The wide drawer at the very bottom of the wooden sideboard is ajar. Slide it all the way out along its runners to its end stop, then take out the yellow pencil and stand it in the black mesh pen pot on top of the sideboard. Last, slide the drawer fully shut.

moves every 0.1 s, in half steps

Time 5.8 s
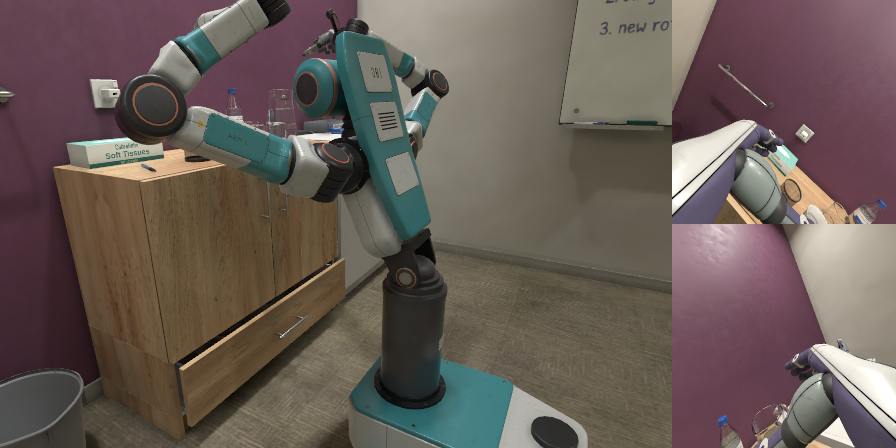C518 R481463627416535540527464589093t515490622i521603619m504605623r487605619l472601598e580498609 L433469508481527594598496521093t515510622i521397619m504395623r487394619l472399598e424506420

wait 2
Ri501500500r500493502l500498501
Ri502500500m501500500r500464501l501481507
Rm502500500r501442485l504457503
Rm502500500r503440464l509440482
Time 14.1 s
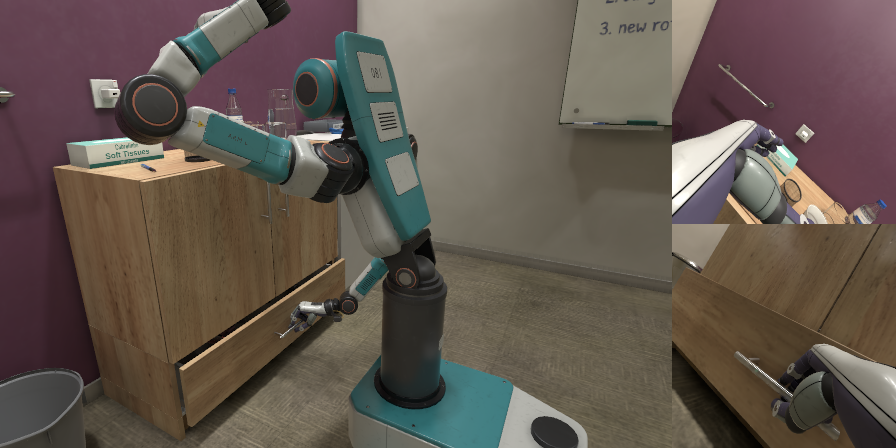C518 R460706575441580490420442516004t515539622i524563623m506553623r491531578l482533570e555617580 L432469508481528594598496521093t515510622i521397619m504395623r487394619l472399598e424506421

Rt500504500
Rt500504500
Rt500504498i500496499m500497498r500500499l501500500
R503500499t502519490i498487497m499489494r500499496l501499498
R506500497t505533478i497479493m498482488l501499496
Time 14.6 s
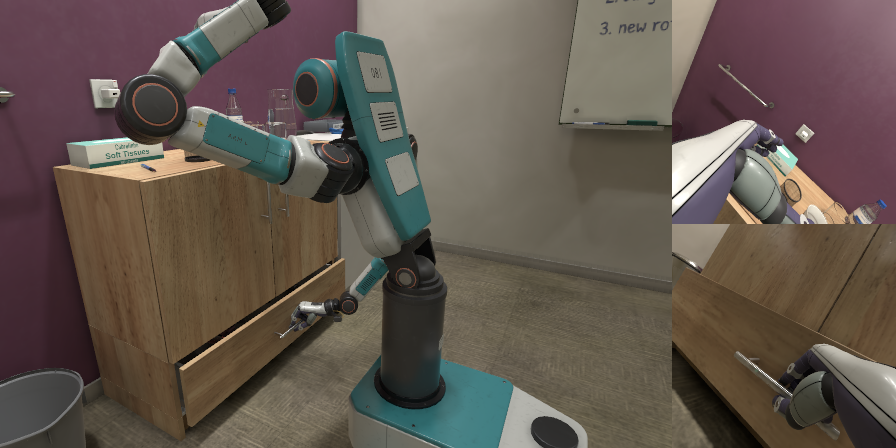C518 R460706575441580490420442516000t516544621i523560622m506550622r491531577l482532570e555617580 L432469508481528594598496521093t515510622i521397619m504395623r487394619l472399598e424506421

R515500492t507540470i496475490m497476484r500499496l502499496
R526498484501500498500t506537472i496474489m498480486r500499496l502500496
R542498475500498496500t506536472i496475490r500499496l502500496
R557498464500498496500r500499496l501499496
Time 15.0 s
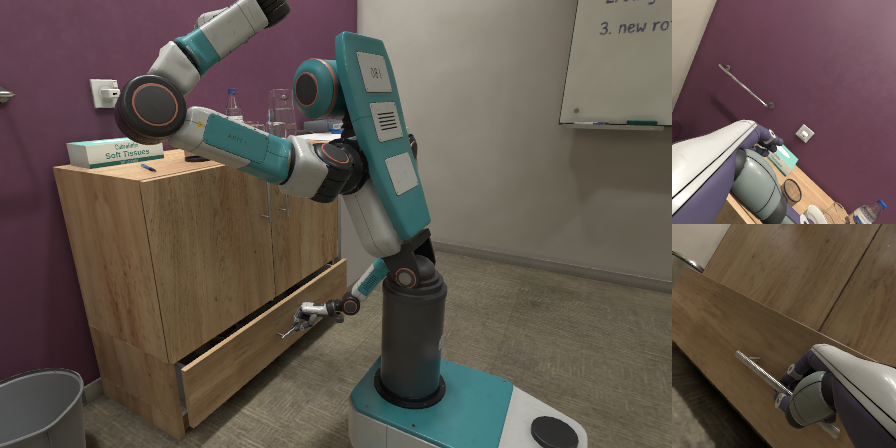C518 R463706573441580490419443516000t517547619i522560622m506547621r492530573l483531564e558617579 L432470508481528594598496521093t515510622i521397619m504395623r487394619l472399598e424506421

R566496460498498495500r500499496l501499496
R575496456497498492500r500499496l500499496e564484495
R585496449499500488500r500499496e570482491
R588496447500500487500r500499496l500500498e575480485 L501498498
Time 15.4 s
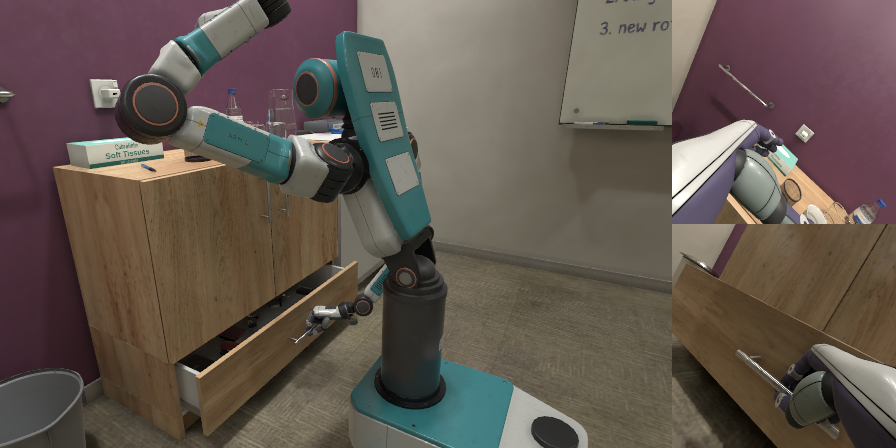C518 R477706565446584489416448517000t517547619i521560622m506546621r492529569l483530559e570615577 L433469507481527594598496521093t515510622i521397619m504395623r487394619l472399598e425506420

R589496445498498486500r500500496l500501498e575478481
R591496446497498485500
R591496446496498482500
R589496445497500480500r500500497
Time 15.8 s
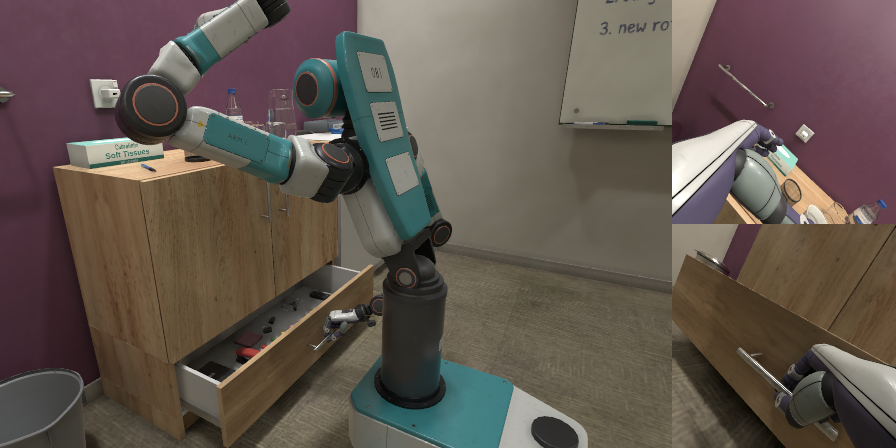C518 R494706555456589487411459518000t517547619i521560622m506546620r492528565l483531556e584610573 L432469508481528594598496521093t515510622i521397619m504395623r487394619l472399598e424506420

R586496448497500480500
R582496450496498482500
R572494456497498485500
R561494462498498487500
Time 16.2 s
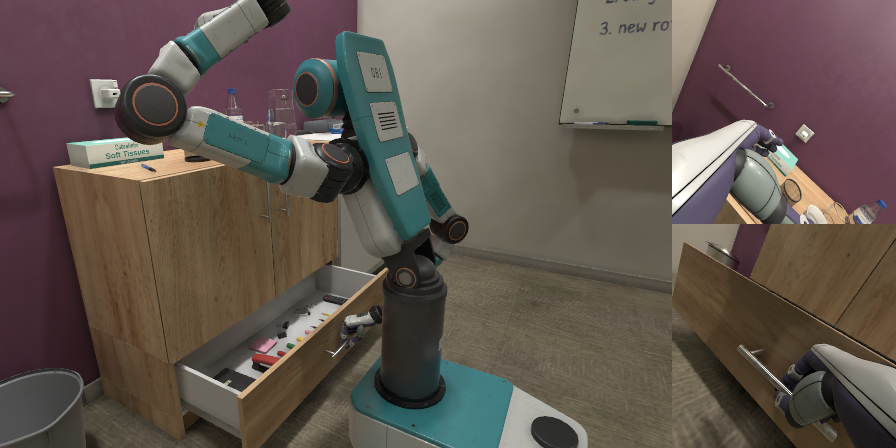C518 R509707546468593485406471519000t517548619i521560622m506545620r492528564l483531556e594606567 L432469508481528594598496521093t515510622i521397619m504395623r487394619l472399598e424506420

R551494468498498490500
R542492472499498493500
R534492477
hold
